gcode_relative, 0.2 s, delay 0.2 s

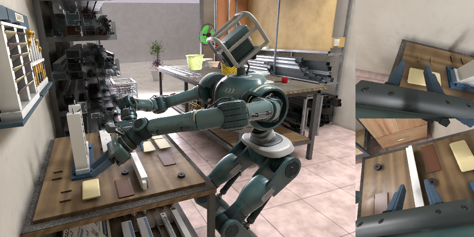R 550 59 108, 1 65 -76, 100 -1 0, 45. L 711 209 126, 83 -1 -56, -1 -100 0, 45. Base. Camera 701 1028 532, -31 -90 -30, -94 34 -3

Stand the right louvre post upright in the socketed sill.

T1 G91 G1 X0.1 Y8.8 Z-23.4
